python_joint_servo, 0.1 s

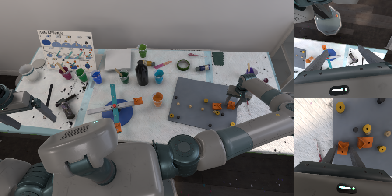R joints 78 87 -108 85 92 -60 30, 417 -707 30, 0 0 -100, 52 85 0, 54. L joints 140 60 -91 137 -42 100 -99, 303 274 485, 0 0 -100, 0 100 0, 128. Torso joints 724. Base. Camera -55 -139 1098, 51 -3 -86, -18 -98 -7
right.servo_j([1.359, 1.511, -1.881, 1.489, 1.606, -1.047, 0.519])
right.gripper.move(0.054)
left.servo_j([2.443, 1.052, -1.591, 2.388, -0.729, 1.741, -1.733])
left.gripper.move(0.128)
torso.move(0.724)
base.move(0.000, 0.000, 0.000)

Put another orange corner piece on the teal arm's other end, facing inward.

right.servo_j([1.355, 1.510, -1.883, 1.487, 1.607, -1.040, 0.519])
